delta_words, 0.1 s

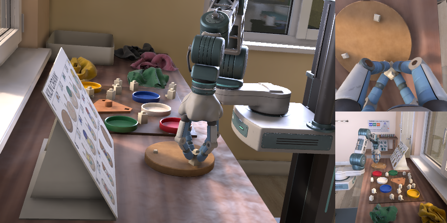R 115 455 1097, 0 100 0, 57 0 -82, 18, tips 0 -17 158, 18 0 157, 0 21 158, -20 0 157. Camera 509, 3 31 95, 100 -9 0

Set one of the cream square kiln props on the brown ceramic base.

R right 0 close 14t500502499i498500499m500497499r503500499
